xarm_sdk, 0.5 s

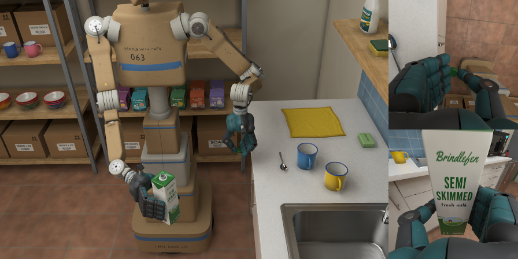R 685 119 923, 54 82 -21, 84 -55 1, 63, tips 0 -45 180, 43 43 183, 14 43 183, -14 43 183, -43 43 183. L 417 421 990, 7 -2 -100, 10 -99 3, 16, tips 0 24 180, 43 -18 183, 14 -18 183, -14 -18 183, -43 -18 183. Camera 1747 369 2034, -81 -9 -58, -6 100 -7
right.set_servo_cartesian([685.2, 119.4, 923.0, 177.4, -77.9, 59.3])
right.set_gripper_position(341)
right.move_thumb(0.0, -45.0, 179.7)
right.move_index(42.7, 43.5, 183.3)
right.move_middle(14.2, 43.5, 183.3)
right.move_ring(-14.2, 43.5, 183.3)
right.move_little(-42.7, 43.5, 183.3)
left.set_servo_cartesian([417.2, 420.6, 989.5, 178.4, -4.0, 6.1])
left.set_gripper_position(87)
left.move_thumb(0.0, 24.1, 179.9)
left.move_index(42.7, -17.7, 183.4)
left.move_middle(14.2, -17.7, 183.4)
left.move_ring(-14.2, -17.7, 183.4)
left.move_little(-42.7, -17.6, 183.4)

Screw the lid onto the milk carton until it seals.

right.set_servo_cartesian([686.0, 119.4, 924.0, 177.2, -77.9, 59.5])
right.set_gripper_position(262)
right.move_thumb(0.0, -24.6, 175.2)
right.move_index(42.7, 31.5, 181.4)
right.move_middle(14.2, 31.5, 181.4)
right.move_ring(-14.2, 32.5, 181.4)
right.move_little(-42.7, 32.5, 181.4)
left.set_servo_cartesian([514.0, 345.9, 1022.1, 173.3, -7.3, 7.9])
left.set_gripper_position(5)
left.move_thumb(0.0, 13.9, 176.6)
left.move_index(42.7, -12.9, 181.9)
left.move_middle(14.2, -12.9, 181.9)
left.move_ring(-14.2, -12.9, 181.9)
left.move_little(-42.7, -12.9, 181.9)
